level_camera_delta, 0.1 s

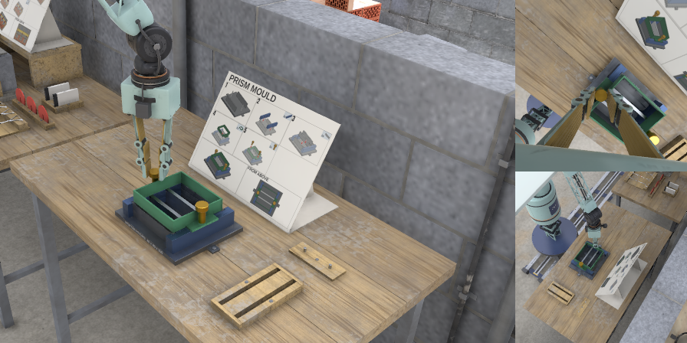R -222 794 1299, 0 100 0, 97 0 -23, 30. Base. Camera 912, 3 52 85, 100 -5 0

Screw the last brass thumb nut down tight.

R501500501500526500470 B500500500
